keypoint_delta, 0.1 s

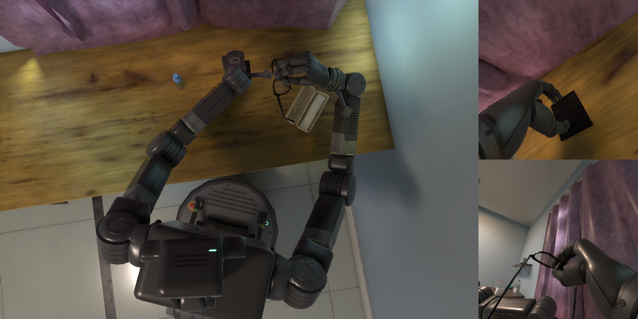R 99 960 322, -98 16 -10, -19 -92 34, 0, tips 15 42 123, 23 56 124, 6 56 124, -10 43 56, -22 42 51. L -15 1272 454, 0 100 0, 10 0 -100, 46, tips 15 -16 124, 23 -78 126, 6 -77 125, -10 -40 66, -21 -39 60. Base. Camera 1313, -1 100 10, 100 1 0

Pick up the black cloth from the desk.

R500500500t502514494i498492497m500493497r500499501l500500500 L499522500499501504500500495t500500500i500500500m500500500r501500500l500500499 B500500500
